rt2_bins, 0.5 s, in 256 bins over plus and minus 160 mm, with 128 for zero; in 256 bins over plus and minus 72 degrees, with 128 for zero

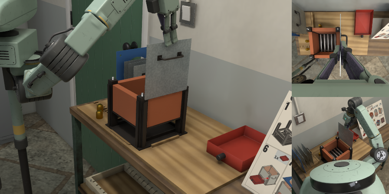R 676 -78 369, 24 17 -96, 59 -81 0, 1. Base. Camera 584 -1082 600, 3 92 -39, 100 -1 4

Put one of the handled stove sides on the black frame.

0 128 129 117 128 129 127 255 128 128 128
